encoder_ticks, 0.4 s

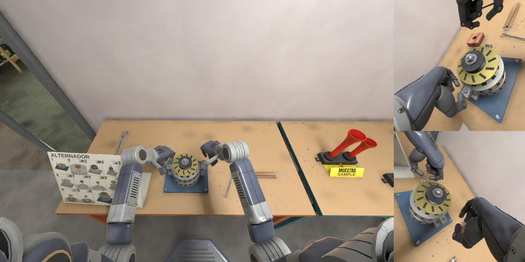R joints -21 10 6 96 10 -70 -17, 477 -51 186, 0 0 -100, 85 52 0, 7, tips 17 31 107, 18 63 108, 6 43 75, -10 40 66, -21 39 60. L joints 8 7 -6 89 23 -67 -39, 480 143 139, -1 0 -100, -82 57 1, 8, tips 18 -31 106, 18 -64 108, 6 -44 74, -10 -41 65, -21 -40 59. Torso joints 821. Base. Head 0 50. Camera 111 1 828, 64 0 -77, 0 -100 0
1809,2165,2116,3135,2156,1251,1856,7,17,31,107,18,63,108,6,43,75,-10,40,66,-21,39,60,2133,2132,1974,3066,2311,1282,1604,8,18,-31,106,18,-64,108,6,-44,74,-10,-41,65,-21,-40,59,821,0,0,2048,2049,2616

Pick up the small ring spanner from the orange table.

1812,2163,2111,3133,2157,1254,1857,7,17,32,106,18,63,108,6,43,74,-10,40,66,-21,39,60,2132,2134,1977,3061,2312,1284,1602,8,18,-31,106,18,-63,108,6,-44,74,-10,-41,65,-21,-39,60,831,0,0,2048,2049,2616
